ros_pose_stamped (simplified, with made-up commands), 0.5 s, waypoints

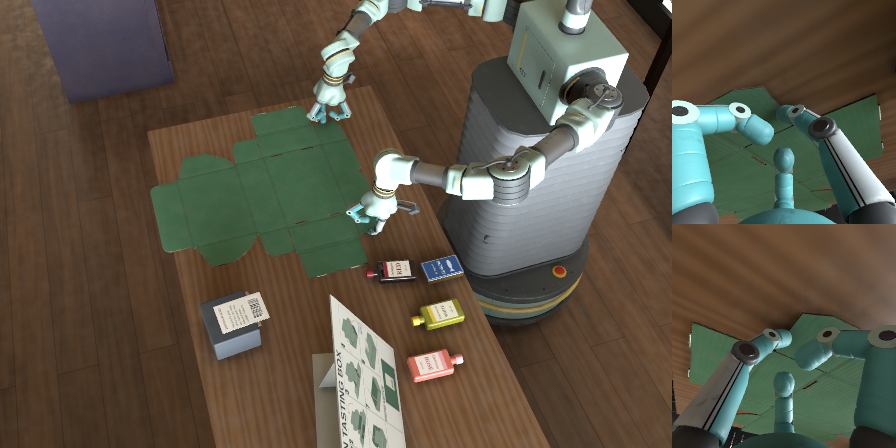R 633 -213 16, 18 0 -98, 1 100 0, 9, tips 0 0 147, 16 10 108, -16 9 108. L 634 215 16, 17 0 -99, 1 100 1, 10, tips 0 0 147, 17 -10 108, -16 -10 108. Base. Camera 1092 1308 1586, -19 -58 -80, -95 30 1
right_pose: {position: {x: 0.6334, y: -0.2130, z: 0.0156}, orientation: {x: 0.005, y: 0.996, z: 0.000, w: 0.089}}
right_gripper: {position: 0.0093}
right_thumb: {thumb_x: 0.0000, thumb_y: 0.0000, thumb_z: 0.1465}
right_index: {index_x: 0.0161, index_y: 0.0099, index_z: 0.1084}
right_middle: {middle_x: -0.0165, middle_y: 0.0094, middle_z: 0.1080}
left_pose: {position: {x: 0.6338, y: 0.2150, z: 0.0161}, orientation: {x: 0.004, y: 0.996, z: 0.003, w: 0.084}}
left_gripper: {position: 0.0095}
left_thumb: {thumb_x: 0.0000, thumb_y: -0.0001, thumb_z: 0.1466}
left_index: {index_x: 0.0166, index_y: -0.0097, index_z: 0.1082}
left_middle: {middle_x: -0.0164, middle_y: -0.0097, middle_z: 0.1082}
base: {forward: 0.0000, left: 0.0000, turn_left: 0.000}

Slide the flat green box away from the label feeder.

right_pose: {position: {x: 0.5528, y: -0.2139, z: 0.0149}, orientation: {x: 0.005, y: 1.000, z: 0.000, w: 0.017}}
right_gripper: {position: 0.0091}
right_thumb: {thumb_x: 0.0000, thumb_y: -0.0006, thumb_z: 0.1471}
right_index: {index_x: 0.0162, index_y: 0.0100, index_z: 0.1083}
right_middle: {middle_x: -0.0166, middle_y: 0.0094, middle_z: 0.1079}
left_pose: {position: {x: 0.5548, y: 0.2119, z: 0.0157}, orientation: {x: 0.005, y: 0.998, z: 0.002, w: 0.060}}
left_gripper: {position: 0.0112}
left_thumb: {thumb_x: 0.0000, thumb_y: -0.0025, thumb_z: 0.1453}
left_index: {index_x: 0.0161, index_y: -0.0093, index_z: 0.1084}
left_middle: {middle_x: -0.0162, middle_y: -0.0094, middle_z: 0.1089}
base: {forward: -0.0001, left: 0.0002, turn_left: 0.000}
